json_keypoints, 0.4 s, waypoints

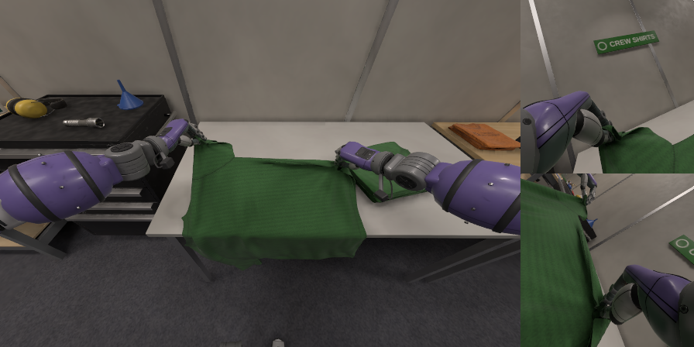R 585 -273 965, 58 0 -82, 58 70 41, 0, tips 14 38 124, 21 50 126, 3 49 125, -12 47 122. L 616 195 1039, 56 -42 -71, -76 8 -65, 0, tips 13 -42 125, 23 -50 126, 8 -53 127, -13 -47 121. Base. Head 0 46. Camera 138 0 1370, 70 0 -72, 0 -100 0
{"right": {"points": [515.9, -272.9, 1062.7, 579.5, -280.2, 960.8, 591.1, -266.2, 969.0], "thumb": [14.0, 38.2, 124.4], "index": [21.2, 50.2, 125.6], "middle": [2.8, 49.0, 124.8], "ring": [-12.5, 46.9, 121.6]}, "left": {"points": [548.7, 245.6, 1124.7, 608.5, 195.6, 1033.0, 623.7, 194.0, 1045.9], "thumb": [13.5, -42.5, 124.5], "index": [22.6, -49.9, 125.6], "middle": [7.5, -52.7, 127.0], "ring": [-12.9, -46.9, 121.4]}, "base": [0.0, 0.0, 0.000], "head": [0.001, 0.802]}

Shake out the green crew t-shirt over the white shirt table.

{"right": {"points": [519.3, -272.9, 1061.3, 582.7, -280.3, 959.2, 594.2, -266.1, 967.3], "thumb": [19.6, 72.0, 107.1], "index": [18.7, 28.4, 115.6], "middle": [4.7, 40.2, 119.8], "ring": [-12.3, 46.4, 121.3]}, "left": {"points": [552.4, 245.5, 1123.5, 611.7, 195.5, 1031.5, 627.0, 193.9, 1044.3], "thumb": [19.3, -76.6, 105.8], "index": [18.0, -28.4, 115.0], "middle": [4.5, -39.8, 119.3]}, "base": [88.7, 1.5, -0.003], "head": [0.001, 0.800]}
